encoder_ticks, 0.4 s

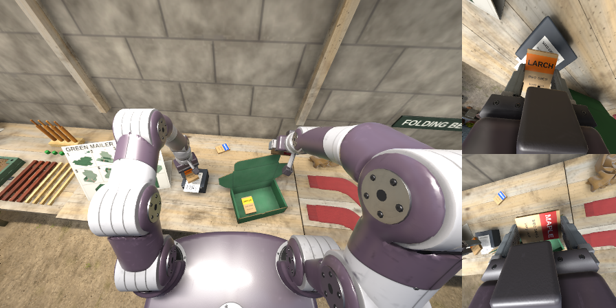R joints 2 -18 32 119 0 12 6, 440 -199 1170, 58 -2 -81, -10 -99 -5, 83. L joints 1 26 33 92 0 28 29, 448 200 960, 0 0 -100, 50 -87 0, 55. Torso joints 789. Base. Head 0 51. Camera 21 2 1659, 62 0 -78, 0 -100 0
2067,1845,2406,3398,2044,2184,2112,83,2065,2343,2426,3098,2049,2368,2373,55,789,0,0,2048,2049,2634

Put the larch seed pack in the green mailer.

2067,1849,2407,3395,2043,2182,2112,81,2065,2347,2425,3094,2049,2370,2372,52,789,-81,-60,2091,2047,2634
